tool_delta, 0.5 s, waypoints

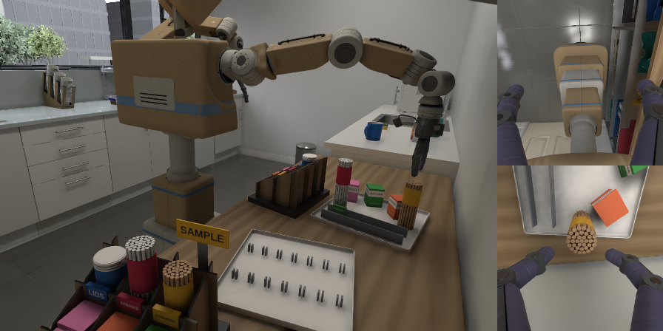R 492 274 816, 0 100 -1, 63 0 77, 58, tips 0 -38 146, 0 37 147. L -69 157 1425, 0 100 0, 85 0 -52, 126, tips 0 75 146, 0 -74 147. Base. Camera 1309, 1 32 95, 100 -3 0

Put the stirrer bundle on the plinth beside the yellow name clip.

R501502544500501501499t500500500i500500500 L500500500 B500500500
